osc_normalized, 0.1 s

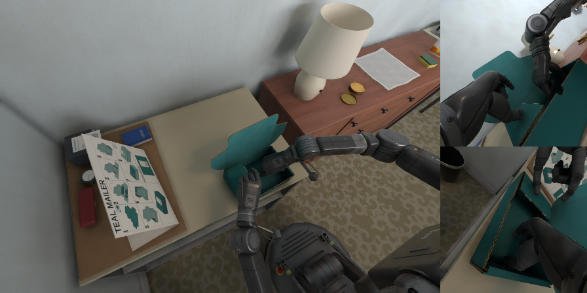R 497 152 821, 17 -13 -98, 11 99 -12, 34, tips 15 13 124, 15 80 125, 6 44 75, -10 40 66, -22 39 59. L 484 277 915, 69 -37 -62, -45 45 -77, 33, tips 15 -15 125, 16 -83 126, 7 -44 74, -10 -40 66, -22 -39 59. Base. Camera 308 523 1629, 43 -25 -87, -45 -89 4

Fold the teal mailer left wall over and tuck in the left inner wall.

[0.000, 0.000, 0.000, 0.000, 0.000, 0.000, 0.12, 0.000, 0.000, 0.000, 0.000, 0.000, 0.000, 0.000, 0.000, 0.000, 0.000, 0.000, 0.000, 0.000, 0.000, 0.000, -0.002, 0.019, 0.041, -0.016, -0.009, -0.006, 0.22, 0.001, 0.006, -0.001, 0.000, 0.000, 0.000, 0.000, 0.000, 0.000, 0.000, 0.000, 0.000, 0.000, 0.000, 0.000, 0.000, 0.000, 0.000]
